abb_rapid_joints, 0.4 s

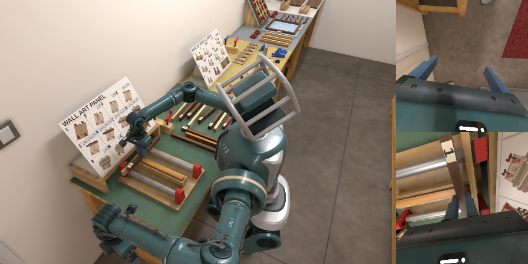R joints 94 15 -95 75 -85 88 -16, 525 -46 119, 0 0 -100, 97 -25 0, 17. L joints -2 117 3 104 117 -84 79, 370 448 230, 0 -1 -100, -90 43 0, 110. Torso joints 322. Base. Camera 69 730 1059, 17 -71 -68, -97 -23 1
T_ROB_R: MoveAbsJ [94.2,15.3,-94.7,74.6,-85.2,87.9,-16.2], vmax, fine, tool0;
T_ROB_R: g_MoveTo 17.1;
T_ROB_L: MoveAbsJ [-2.0,117.2,3.0,104.1,116.9,-84.1,78.6], vmax, fine, tool0;
T_ROB_L: g_MoveTo 110.0;
Set_torso [322.1];
Set_base [0.0,0.0,0.0];

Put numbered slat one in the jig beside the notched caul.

T_ROB_R: MoveAbsJ [91.3,15.5,-96.0,74.9,-87.3,84.9,-16.2], vmax, fine, tool0;
T_ROB_R: g_MoveTo 0.2;
Set_base [0.1,0.1,0.0];
